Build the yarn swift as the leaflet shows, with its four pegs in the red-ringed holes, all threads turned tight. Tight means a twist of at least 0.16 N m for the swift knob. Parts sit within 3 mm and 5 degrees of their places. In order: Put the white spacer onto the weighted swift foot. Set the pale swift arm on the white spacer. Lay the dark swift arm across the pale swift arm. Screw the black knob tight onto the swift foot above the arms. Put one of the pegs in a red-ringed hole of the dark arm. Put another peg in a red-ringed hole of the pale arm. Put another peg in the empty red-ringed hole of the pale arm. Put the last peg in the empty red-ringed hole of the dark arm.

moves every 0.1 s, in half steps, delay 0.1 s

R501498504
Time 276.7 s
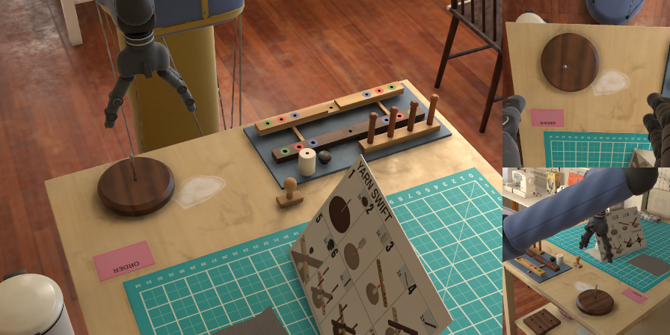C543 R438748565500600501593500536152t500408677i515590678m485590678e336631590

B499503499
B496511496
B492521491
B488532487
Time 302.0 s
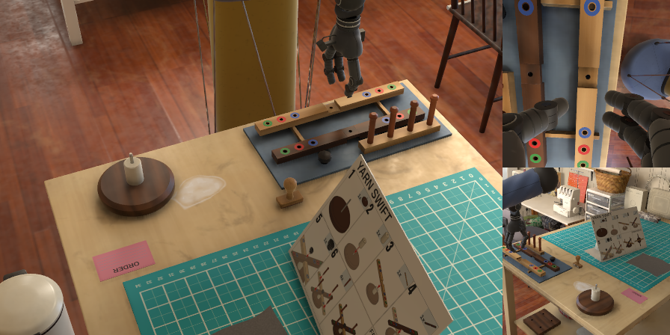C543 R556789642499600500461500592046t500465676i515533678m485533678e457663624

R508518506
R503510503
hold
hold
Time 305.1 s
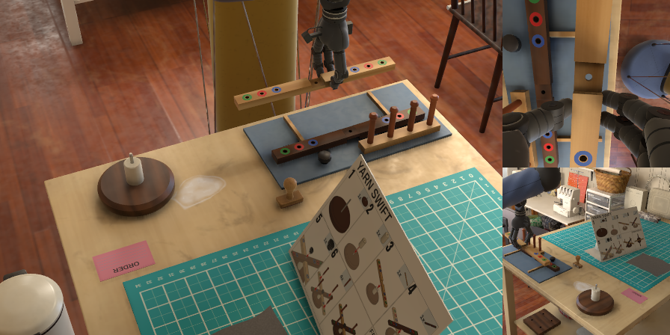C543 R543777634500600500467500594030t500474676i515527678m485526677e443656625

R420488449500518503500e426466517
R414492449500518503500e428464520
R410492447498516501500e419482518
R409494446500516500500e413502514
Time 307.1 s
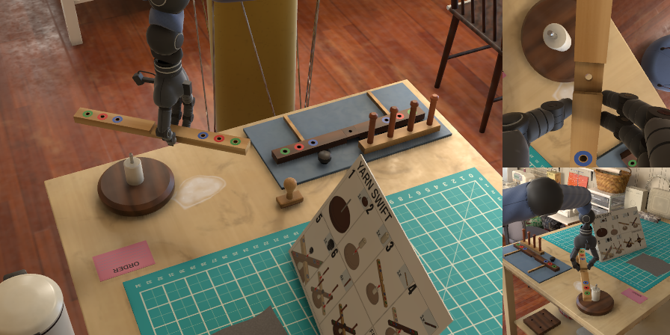C543 R447772574499600502531498595030t500474676i515527678m485526677e374655646

R437502461
R452506470497502503500
R465510479497502503500
R484510493
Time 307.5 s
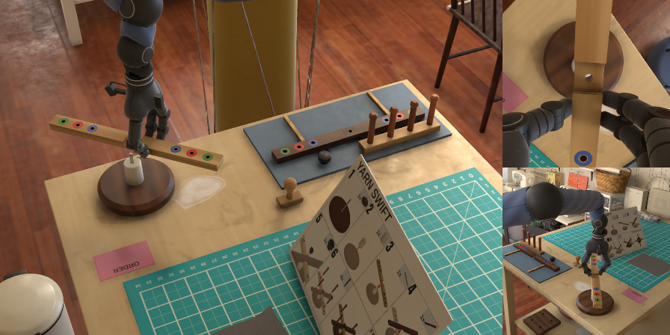C543 R433774565499600502536499593030t500474676i515527678m485526677e370658647

R494510499
hold
hold
hold
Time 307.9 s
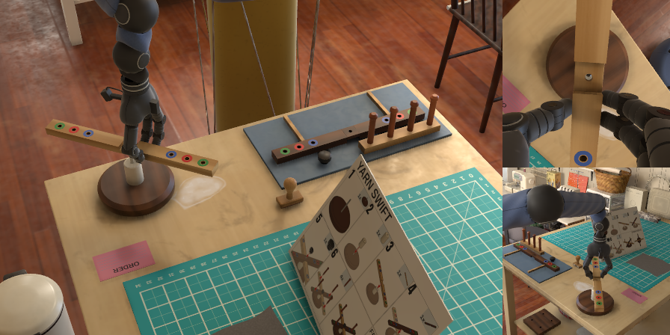C543 R432776565498600501536499593030t500474676i515527678m485526677e369659647

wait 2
R501500502
R500504503499500498500
R499506506
R499504506e499506498
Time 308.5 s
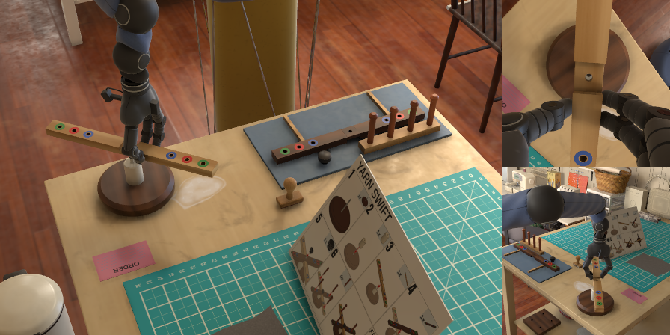C543 R432777565499600501536499593030t500474676i515527678m485526677e369659647

R501504504e503502497
R503504503
R504506502
R503506500
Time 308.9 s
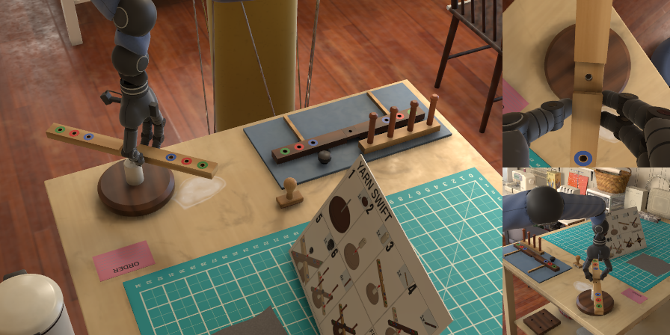C543 R432779565499600501536499593030t500474676i515527678m485526677e368660647

R501504502
R503500503
R503498503
hold
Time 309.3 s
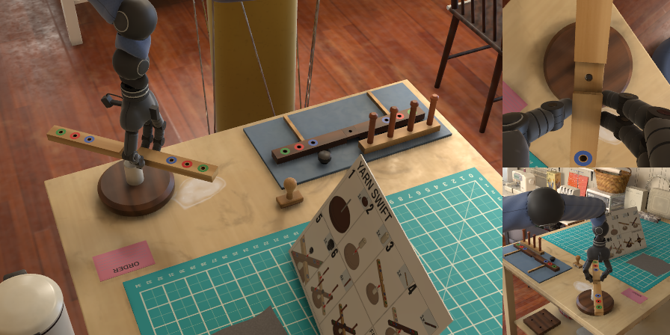C543 R432780565499600501536499593030t500474676i515526677m485526677e368661647

R500498503
hold
hold
R501498504
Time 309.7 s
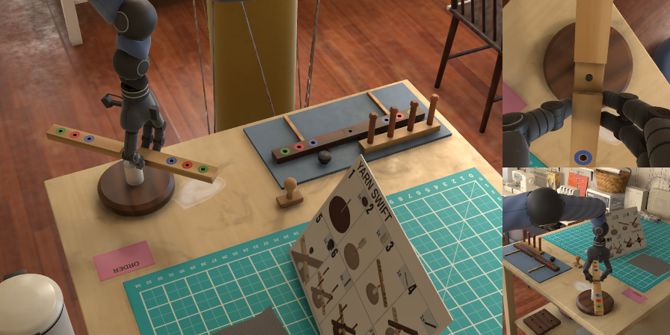C543 R432781565499600501536499593030t500474676i515526677m485526677e368661647

R504498505
hold
hold
R503496500
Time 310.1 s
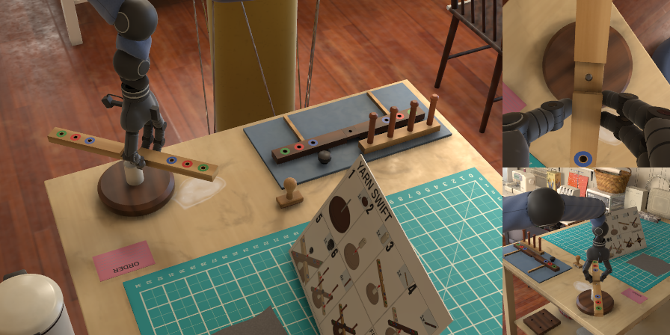C543 R432781565499600501536499593030t500474676i515526677m485526677e368661647

R501500502
R501504504
R501506504
R501504502
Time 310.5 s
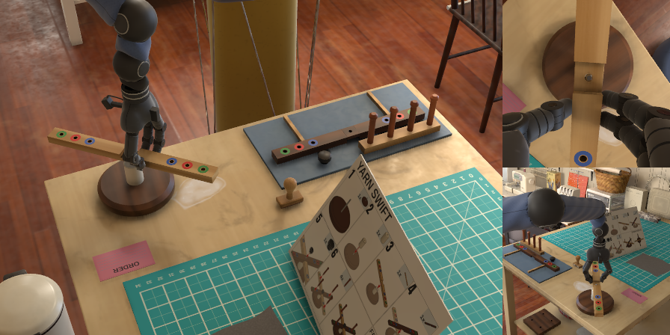C543 R432782565499600501536499593030t500474676i515526677m485526677e368662646

R501504502
R503504503
R503504503
R501504502
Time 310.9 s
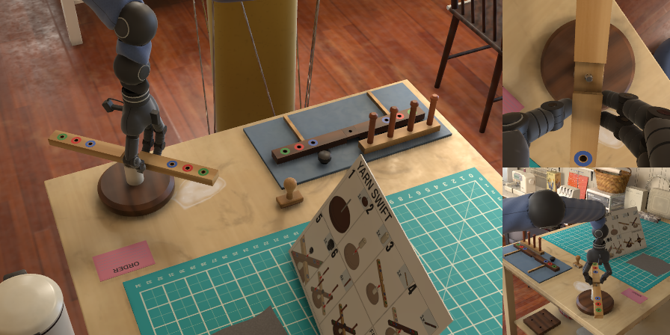C543 R432784565499600501536499593030t500474676i515526677m485526677e368663646

R501504502
R503504503
R503502503
hold
